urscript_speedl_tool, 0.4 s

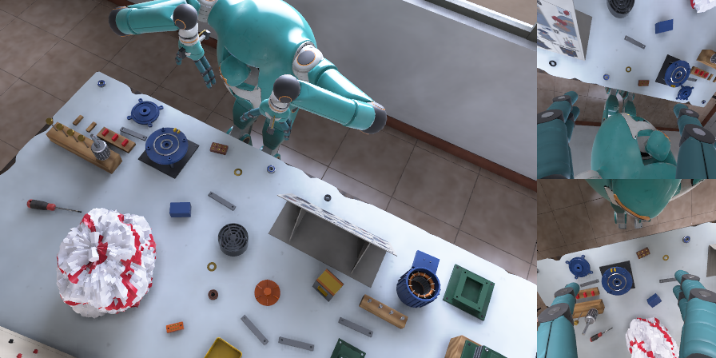R -208 1133 994, 0 100 0, 79 0 -61, 126, tips 0 -75 146, 12 74 147, -12 74 147. L 35 1113 764, -20 97 15, -95 -23 22, 126, tips 0 75 145, 12 -74 147, -12 -74 147. Base. Camera 1529, 3 89 46, 100 -4 0

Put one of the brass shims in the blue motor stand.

speedl(in_tool([0.000, 0.000, 0.000, 0.00, 0.00, 0.00]), a=5) # right
rq_move(0) # right
set_thumb([0.000, 0.000, 0.000]) # right
set_index([0.000, 0.000, 0.000]) # right
set_middle([0.000, 0.000, 0.000]) # right
speedl(in_tool([-0.013, 0.067, 0.008, 0.28, 0.06, 0.08]), a=5) # left
rq_move(0) # left
set_thumb([0.000, 0.000, 0.000]) # left
set_index([0.000, 0.000, 0.000]) # left
set_middle([0.000, 0.000, 0.000]) # left
set_base([0.000, 0.000, 0.000])
